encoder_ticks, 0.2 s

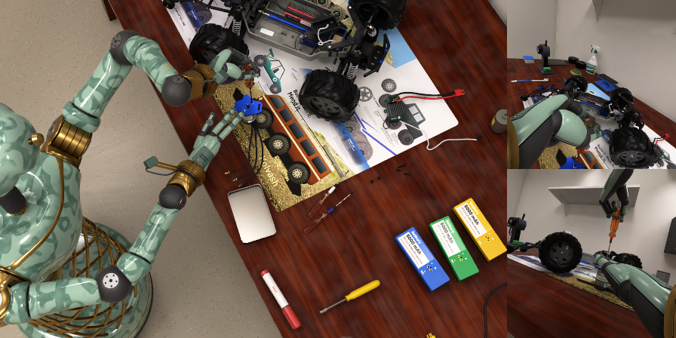R joints 87 -22 89 60 73 14 -131, 333 321 774, -21 69 -69, 58 66 48, 25, tips 46 87 63, 22 120 81, 4 129 85. L joints 147 59 69 98 -121 -112 150, 417 402 964, 80 24 -55, 38 -91 16, 0, tips 13 -35 103, 15 -42 104, 6 -39 51. Torso joints 420. Camera 682 -334 2443, -13 34 -93, 95 31 -2
3038,1792,3065,2734,2882,2212,555,25,46,87,63,22,120,81,4,129,85,3724,2721,2832,3162,673,774,3753,0,13,-35,103,15,-42,104,6,-39,51,420

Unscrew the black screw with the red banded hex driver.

3037,1790,3063,2729,2891,2212,549,23,46,87,63,22,120,81,2,125,89,3716,2652,2776,3107,690,734,3848,0,17,-63,87,18,-20,91,5,-38,53,421
